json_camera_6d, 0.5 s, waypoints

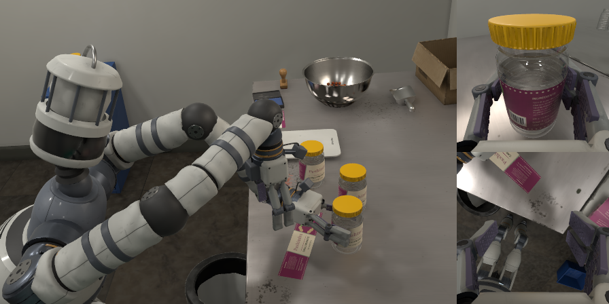R 95 125 1163, 10 84 53, 37 46 -80, 93. L 291 180 1282, 82 35 -45, -57 49 -66, 67. Camera 948, -10 -84 -53
{"right": {"position": [0.095, 0.125, 1.163], "rotation": [0.921, -0.283, 0.267, 0.375, 0.461, -0.804], "gripper": 0.093}, "left": {"position": [0.291, 0.180, 1.282], "rotation": [0.015, -0.801, -0.599, -0.570, 0.485, -0.663], "gripper": 0.067}}

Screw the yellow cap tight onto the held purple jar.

{"right": {"position": [0.109, 0.142, 1.133], "rotation": [0.922, -0.282, 0.267, 0.374, 0.460, -0.805], "gripper": 0.093}, "left": {"position": [0.157, 0.236, 1.207], "rotation": [0.001, -0.790, -0.613, -0.673, 0.453, -0.585], "gripper": 0.058}}
